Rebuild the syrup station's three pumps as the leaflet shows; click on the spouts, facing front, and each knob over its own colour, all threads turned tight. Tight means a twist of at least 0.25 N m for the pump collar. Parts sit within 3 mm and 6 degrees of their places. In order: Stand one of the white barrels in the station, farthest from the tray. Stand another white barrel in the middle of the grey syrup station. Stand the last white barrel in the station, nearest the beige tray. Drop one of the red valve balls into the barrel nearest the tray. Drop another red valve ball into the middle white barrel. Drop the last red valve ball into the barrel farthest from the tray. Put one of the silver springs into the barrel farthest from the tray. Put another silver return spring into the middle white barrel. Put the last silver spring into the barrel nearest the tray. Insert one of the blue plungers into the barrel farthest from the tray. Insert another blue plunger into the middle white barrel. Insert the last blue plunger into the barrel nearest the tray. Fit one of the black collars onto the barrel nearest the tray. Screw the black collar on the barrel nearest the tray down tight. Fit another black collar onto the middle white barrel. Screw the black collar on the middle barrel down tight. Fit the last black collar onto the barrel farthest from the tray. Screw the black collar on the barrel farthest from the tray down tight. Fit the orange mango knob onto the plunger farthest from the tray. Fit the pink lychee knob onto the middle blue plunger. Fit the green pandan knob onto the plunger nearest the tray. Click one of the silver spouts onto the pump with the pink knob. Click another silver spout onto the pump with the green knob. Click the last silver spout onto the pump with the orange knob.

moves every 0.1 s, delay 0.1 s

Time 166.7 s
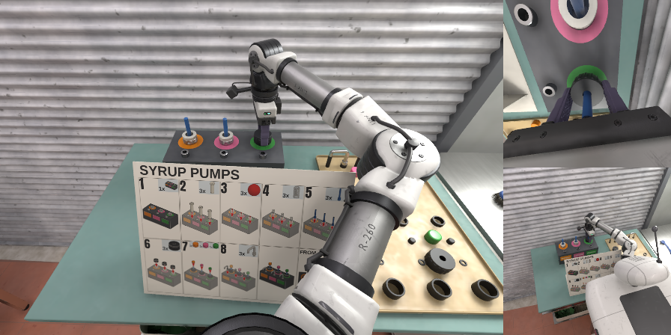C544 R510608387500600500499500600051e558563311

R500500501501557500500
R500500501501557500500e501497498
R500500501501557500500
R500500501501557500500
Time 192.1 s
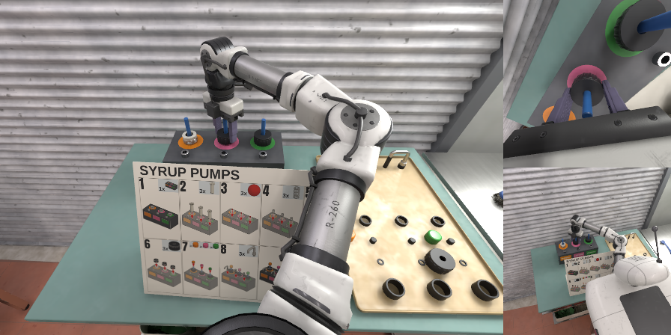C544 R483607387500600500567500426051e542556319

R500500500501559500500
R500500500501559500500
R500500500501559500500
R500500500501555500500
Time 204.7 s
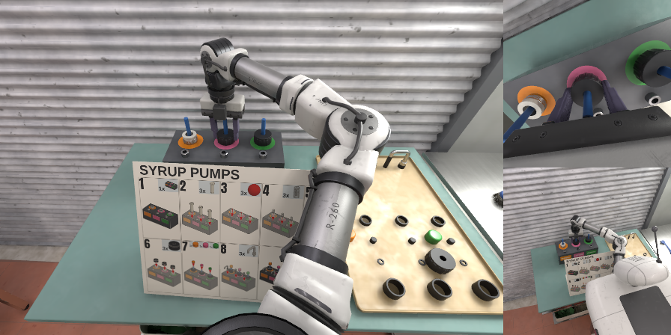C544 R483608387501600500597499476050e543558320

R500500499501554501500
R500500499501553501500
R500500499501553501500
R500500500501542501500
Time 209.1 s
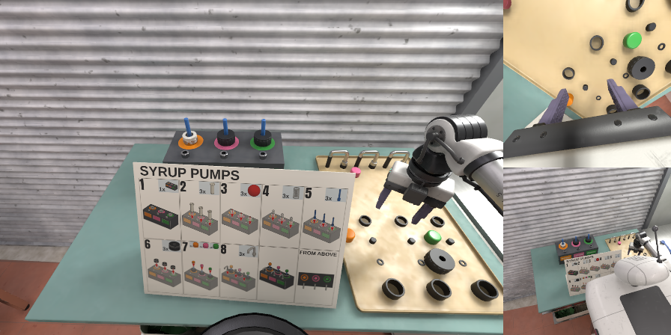C544 R592622327500600501584501446069e593571238

R543520465499491500500
R542520465500491500500
R536517469500492499500
R529513474500494499500
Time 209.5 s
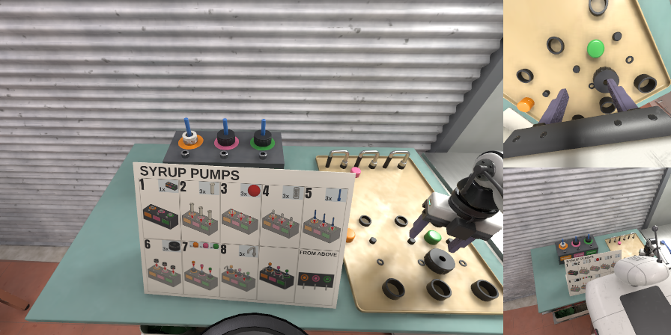C544 R610630312499600501590501457069e592576225

R516507486
R506503495
hold
hold
R499509501
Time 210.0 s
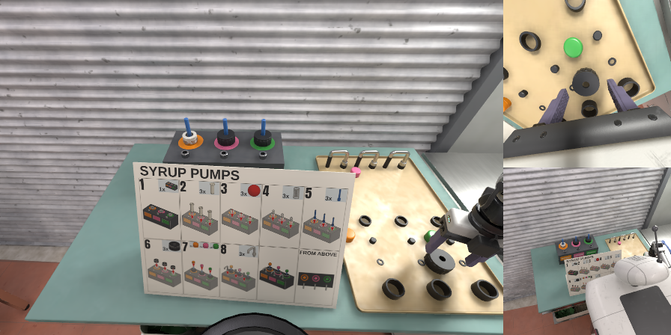C544 R615633307500600500592500461069e591578220

R498518501
R498522502
R500518501
R500511500
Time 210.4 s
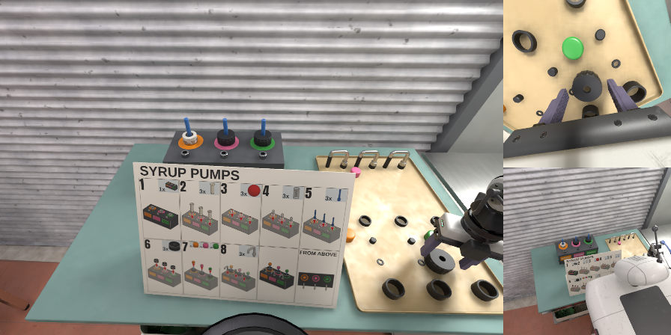C544 R615638308500600500592500461069e591580220

hold
hold
R500500500500500500460
R500500500500500500460
R500501500500500500460
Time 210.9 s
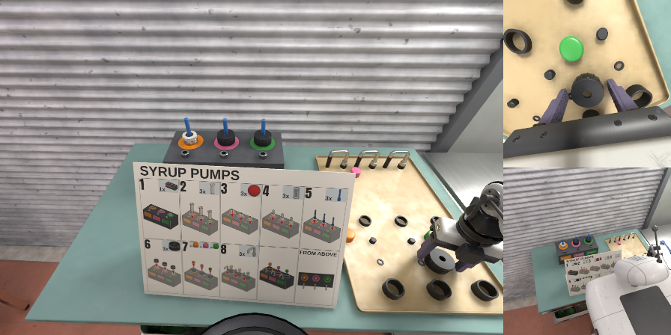C544 R615641308500600500592500461069e591582220

R500501500500500500460
R500501500500500500490
R500501500500500500490
R500501500500500500490
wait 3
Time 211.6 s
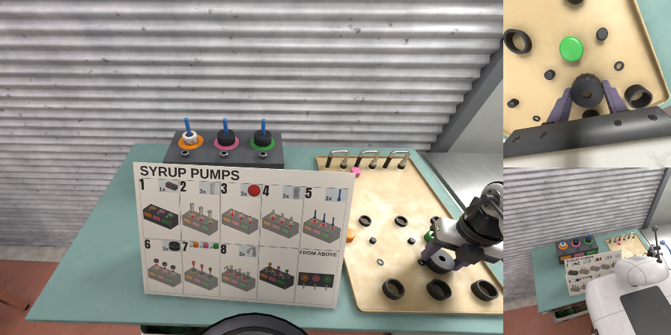C544 R615641308500600500592500461052e591582220

hold
R498484501500499500500
R494468504500498500500
R483461513500493500500
R470468521499488500500
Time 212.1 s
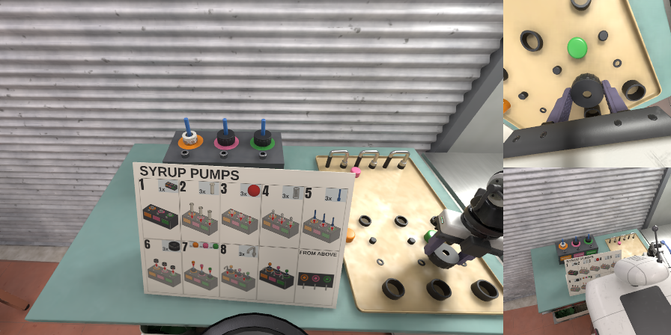C544 R613633309500600501593500462052e591579220

R460476529499485500500
R455482532500483500500e504494527
R453484532500482501500
R452484531500482501500
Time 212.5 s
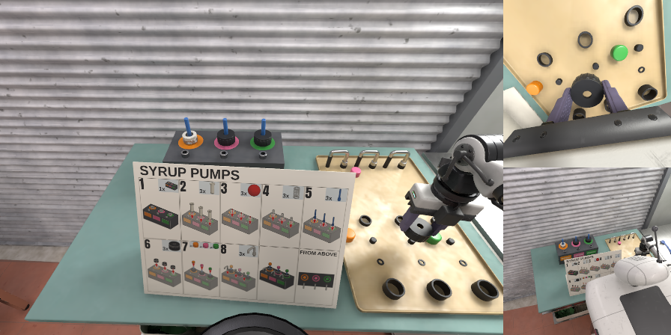C544 R597623320501600500599499484052e592573229

R452484531500482500500
R452484531500482500500
R452484530500482500500
R451484530500482500500
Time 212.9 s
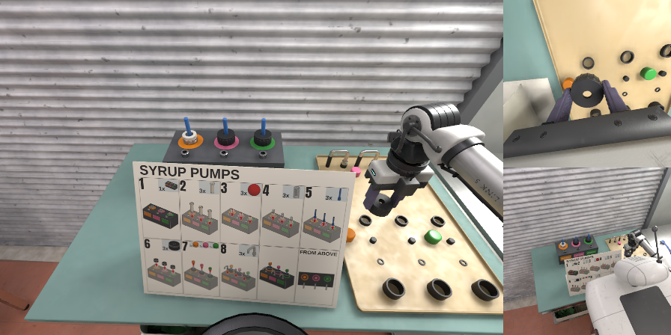C544 R577616333500600500600500509052e593569243

R450484529500482501500
R451484528500482501500
R451484528501482500500
R450483528501482500500
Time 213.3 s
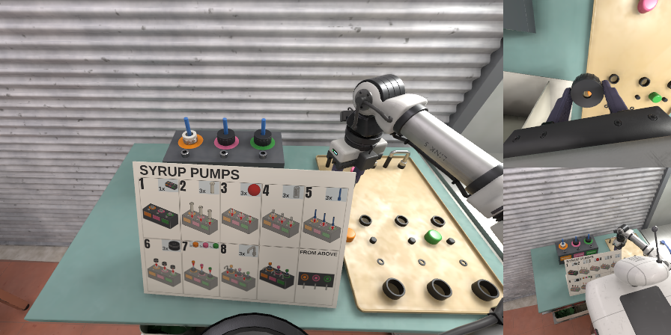C544 R557610345500600500594500535052e590565259

R449483527500483500500
R449484526500482500500
R449484525500482500500
R449484525500482501500e476495543
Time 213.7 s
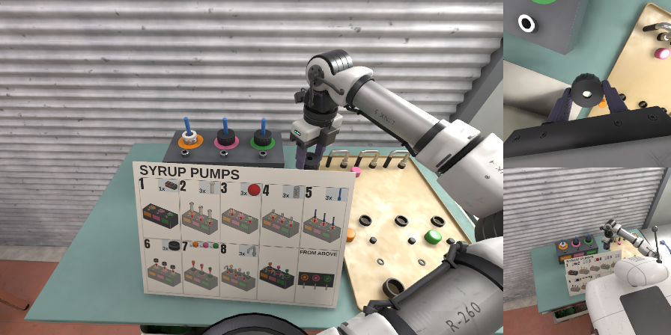C544 R536603356501600500582500557052e584560278

R449484525500482501500
R449484524500482500500
R448484523501482500500
R447484523501482500500
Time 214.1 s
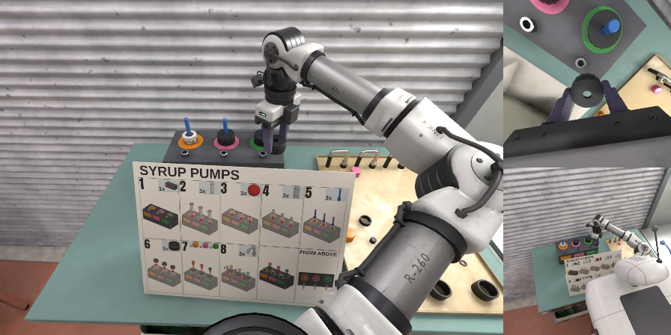C544 R515596365500600499565500576052e572557295

R447484522500482500500
R447484521500482500500
R447484521501482501500
R447484521501482501500
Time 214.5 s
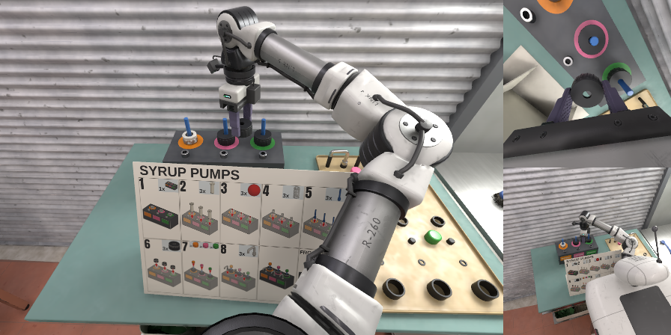C544 R493590374500600500543500590052e556554310

R447485520500482500500
R446486519500482500500
R446487518501483500500
R449490517501484500500
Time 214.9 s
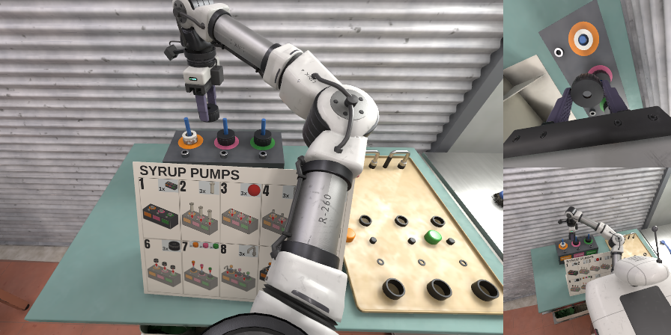C544 R471584383500600499519501598052e535551321

R459501514501487500500
R472516510501491500500
R487529506501495500500
R496533502
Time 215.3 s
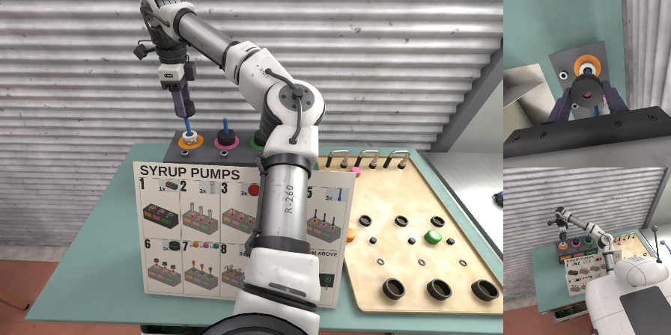C544 R456586388501600500502500600052e518551326

R500522500500500501500
R500508499
R500500500
hold
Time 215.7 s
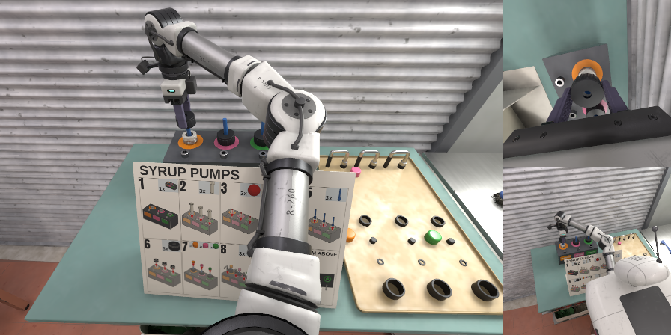C544 R455594388500600500501500600052e520555327

hold
R501501501
R501502501
R501508501
R500515500
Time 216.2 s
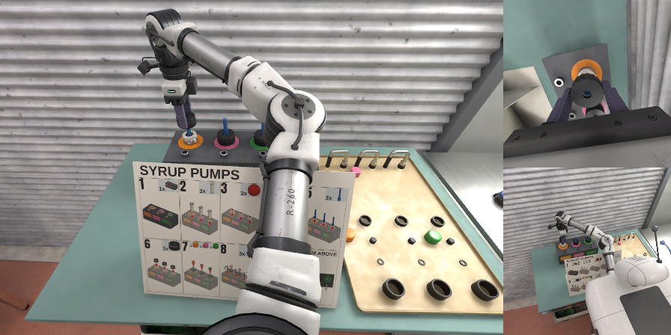C544 R456594388500600500501500600052e520556327

R500519499
R500519499
R500516500
R500512500
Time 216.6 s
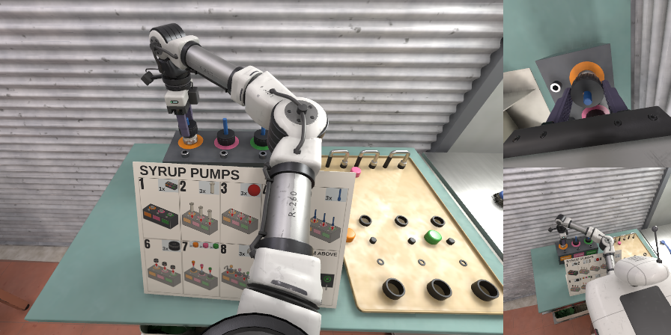C544 R456602388500600500501500600052e521559327

R500507500
hold
hold
hold
R500504500
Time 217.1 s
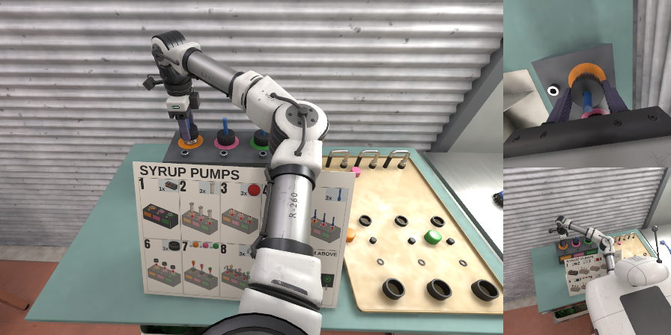C544 R456604388500600500501500600052e522561328

R500508500
R500507500
hold
hold
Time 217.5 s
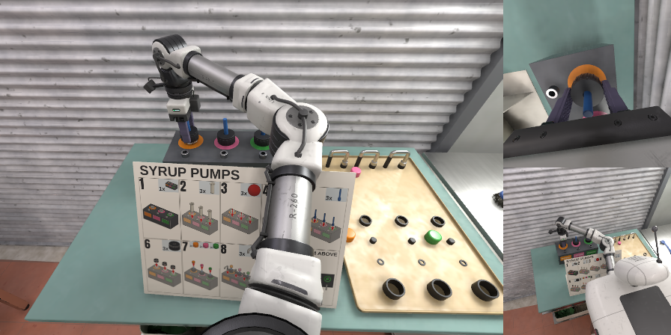C544 R455606388500600500501500600052e522562328

R501501500500521500500
R501501500500543500500
R501501500500554500500
R501501500500554500500e500499500
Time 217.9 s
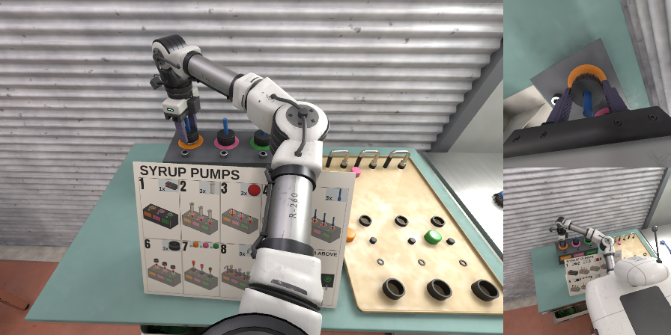C544 R455606388500600500538500593052e522561328

R500501500499555500500
R500501500499555500500
R500501500500555500500
R500501500500554500500
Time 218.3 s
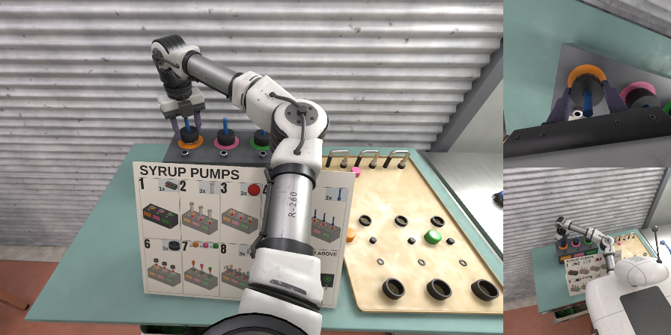C544 R455606388500600501592500540052e522560328

R500501500500554501500
R500501500500554501500
R500501500500554501500
R500501500500554501500
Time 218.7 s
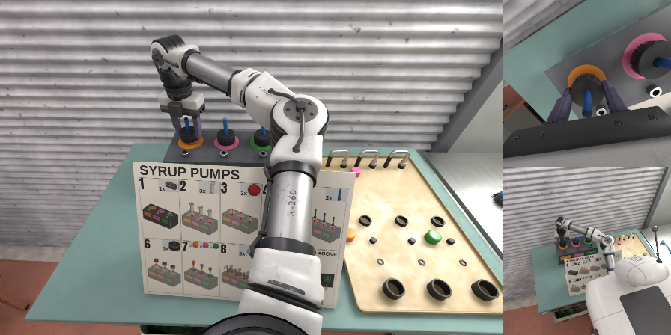C544 R456606388501600500594500465052e522558327

R500501500500554501500
R500501500500555501500
R500501500500555501500
R500501500500554501500
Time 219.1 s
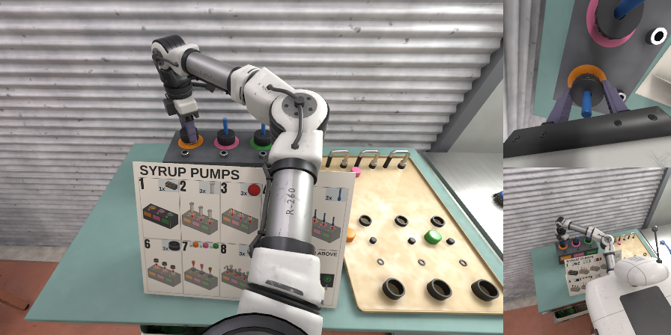C544 R456607388501600500543500410052e522555326

R500501500500554500500e500497499
R500501500500551500500
R500501500501533500500
R500501500501513500500
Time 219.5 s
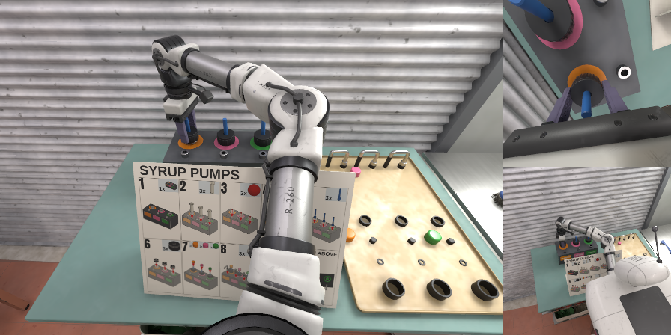C544 R456607388500600500472500404052e521553326

hold
hold
R500501500500500500510
R500501500500500500509
hold
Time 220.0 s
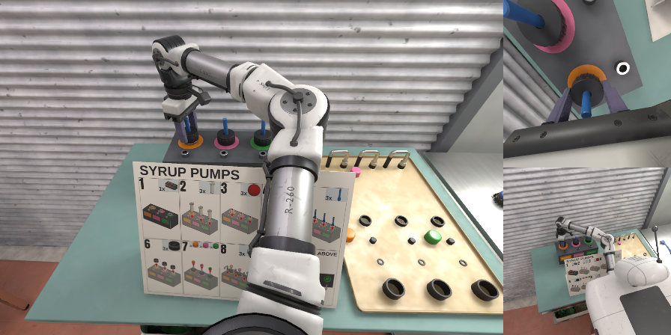C544 R456607388500600500467500405052e521553326

hold
R500500500500496500500
R500499500500476500500
R500500500500455500500
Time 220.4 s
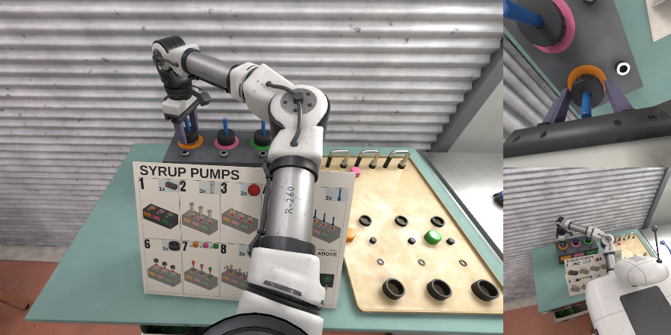C544 R456607388500600500469500405061e521553326

R500500500500444500500
R500500500501442500500
R500500500500442500500
R500500500500442500500
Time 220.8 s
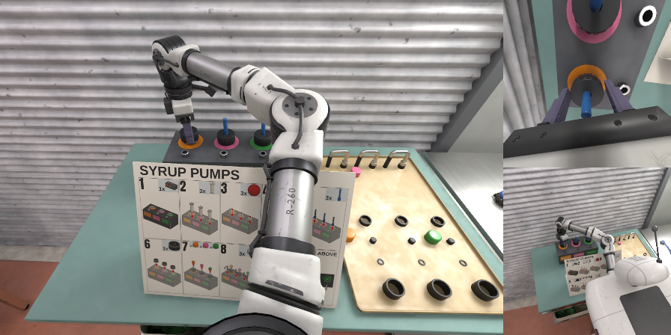C544 R456607388500600500538500408061e522555326

R500500501500442500500
R500500500500441500500
R500500500500441500500
R500500500500441500500
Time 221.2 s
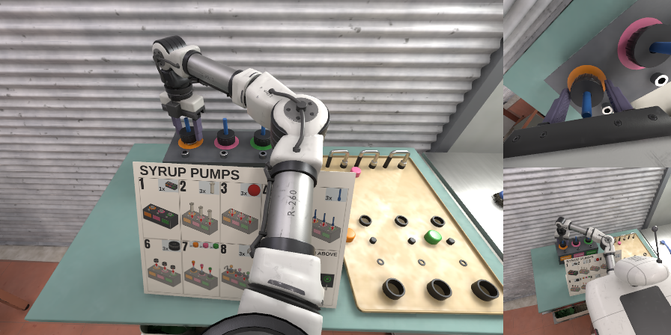C544 R456607388500600500594500466061e522558327

R500500500500442500500
R500500500501442500500
R500500500501442500500
R500500500500441500500
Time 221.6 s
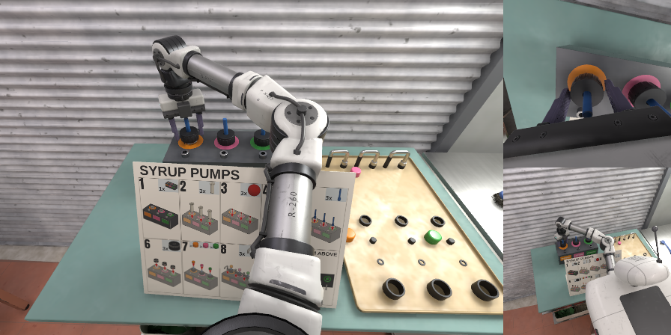C544 R455607388500600500589500546061e522560327

R500500500500441500500
R500500500500442500500
R500500500500442500500
R500500500500441500500
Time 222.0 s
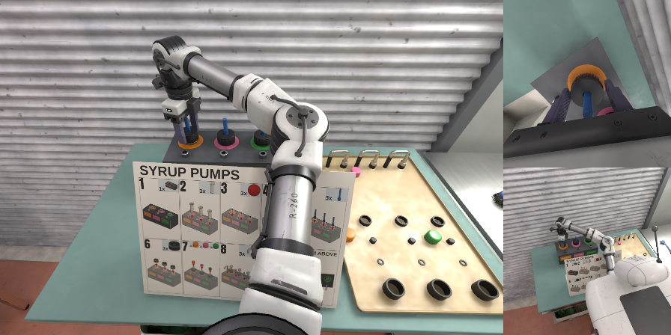C544 R456607388500600500526500597061e523562328

R500500500500441500500
R500500500500445499500
R500500500500465499500
R500500500500486500500
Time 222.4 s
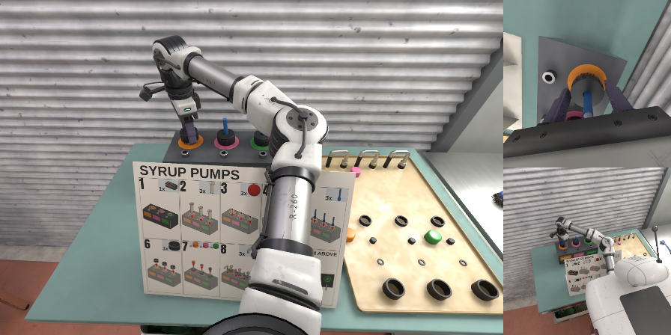C544 R456607388500600500447500585061e522563328

hold
R500500500500500500460
R500500500500500500460
R500500500500500500460
hold
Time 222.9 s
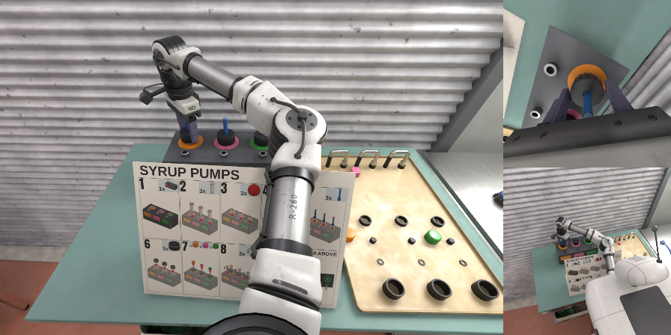C544 R456607388500600500437500578061e522563328

hold
R500500500500500500460
R500501500500504500490
R500501500500523500490
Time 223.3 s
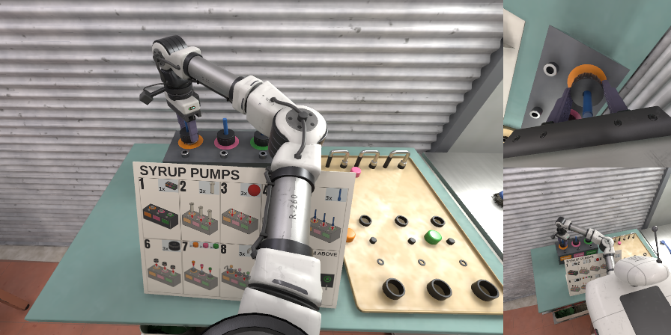C544 R456607388500600500437500578052e522563328

R500501500500545500490
R500501500500557500500
R500501500500559500500e500500500
R500501500500559500500
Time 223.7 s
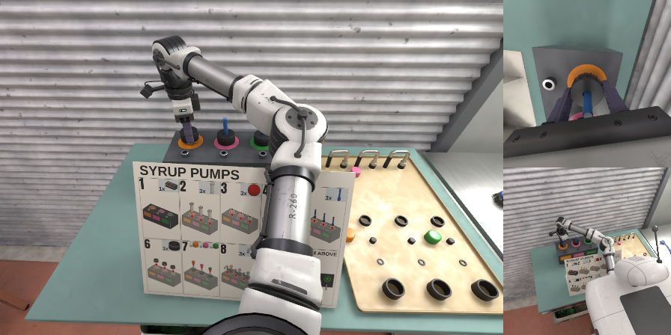C544 R455607388500600500484500599052e522562328

R500501500500559500500
R500501500500559500500
R500501500500559500500
R500501500500559500500
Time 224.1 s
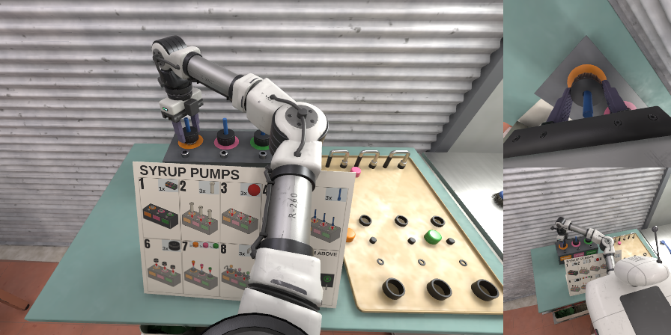C544 R456607388500600500562500578052e522561328

R500501501500559500500
R500501501500559500500
R500501501500559500500
R500501501500559500500
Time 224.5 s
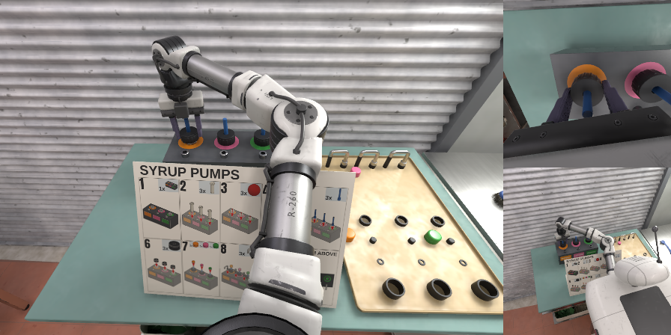C544 R455607388500600500600500506052e522559328

R500501501500559500500
R500501501500559500500
R500501501501559500500
R500501500501559500500e501497499
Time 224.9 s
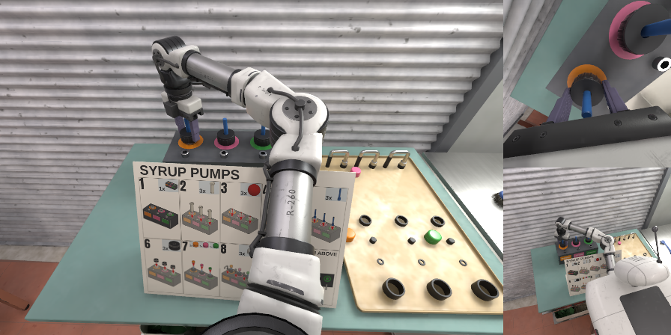C544 R455607388500600500572500430052e522556327

R500501500500559500500
R500501500500559500500
R500501500501555500500
R501501500500535500500
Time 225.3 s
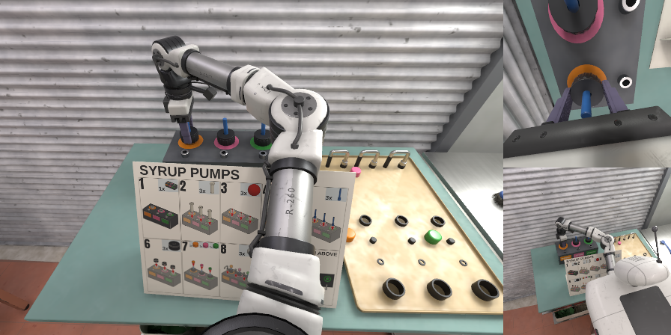C544 R455607388500600500496500400052e521555326

R501501500500514500500
hold
hold
R500501500501500500510
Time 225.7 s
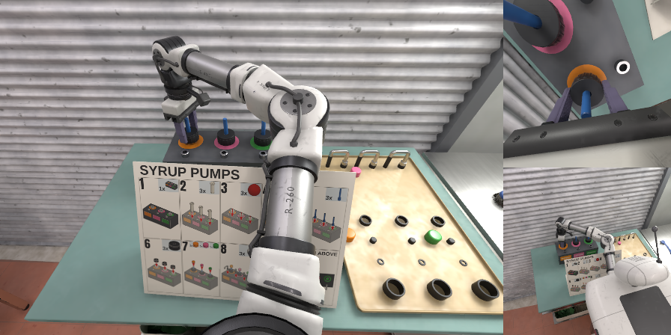C544 R455607388500600500465500406052e521553326

R500501500501500500509
hold
hold
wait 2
R500499500500496500500
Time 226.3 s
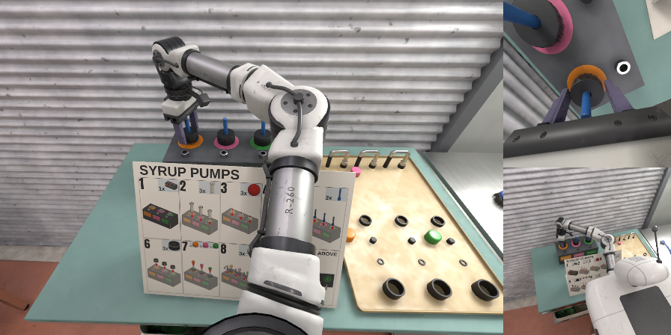C544 R455607388500600500465500406061e522553326

R500499500500477500500
R500500500500455500500
R500500500500443500500
R500500500500441500500
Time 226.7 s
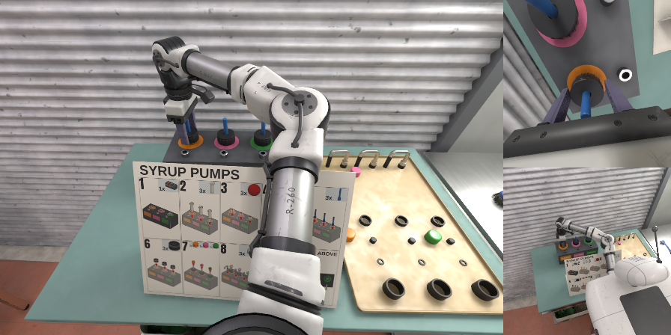C544 R455607388500600500496500400061e522554326

R500500500500442500500
R500500500500442500500
R500500500501441500500
R500500500501441500500
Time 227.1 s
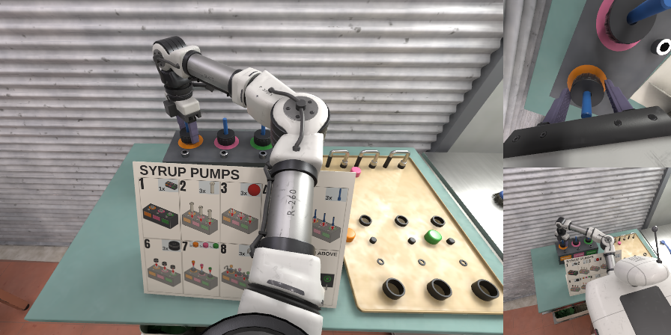C544 R455607388500600500571500429061e522557327

R501500500500441499500
R501500500500441499500
R500500500500441500500
R500500500500441500500
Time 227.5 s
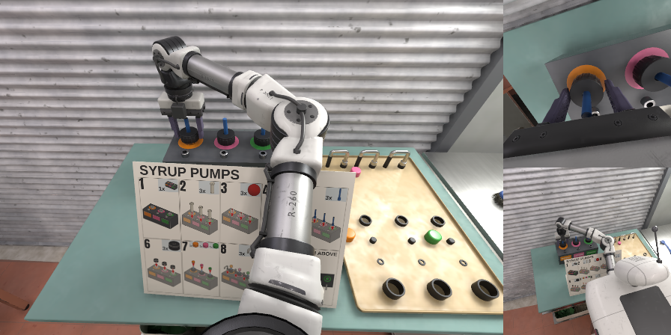C544 R456607388500600500600500505061e522559327

R500500500500441500500
R500501500500441500500
R500500500500442500500
R500500500500442500500
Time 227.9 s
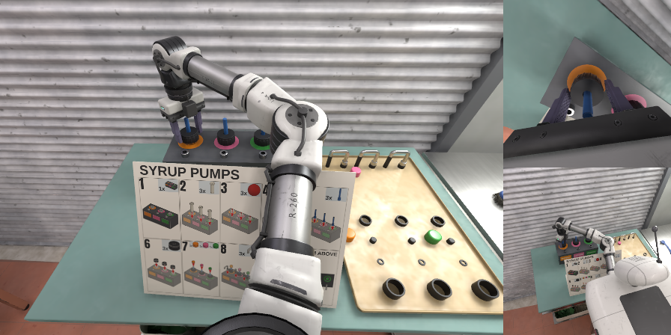C544 R456607388500600500563500578061e522561328

R500500500500441500500
R500500500500441500500
R500500500500441500500
R500500500500445500500
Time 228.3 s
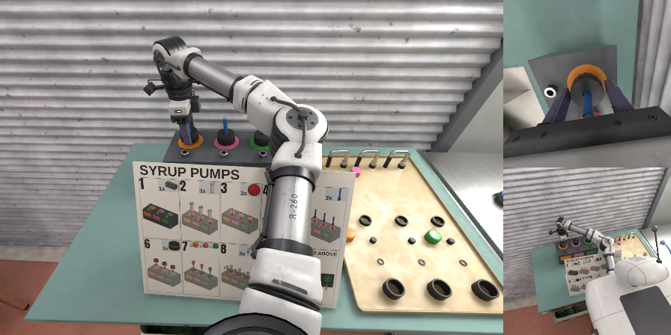C544 R456607388500600500485500599061e522563328

R500500500500464500500
hold
hold
R500500500500500500460
